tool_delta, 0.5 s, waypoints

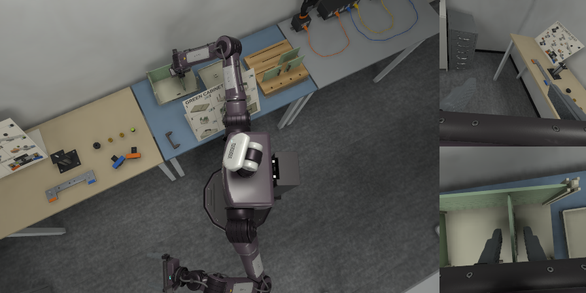R -209 1479 859, -14 93 33, 92 0 40, 32. L -251 1227 -160, -90 42 11, -3 -33 94, 110. Base. Camera 2406, 2 96 27, 100 -2 0

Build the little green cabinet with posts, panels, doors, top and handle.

R513505470500500500501 L500500500500500500500 B500500500
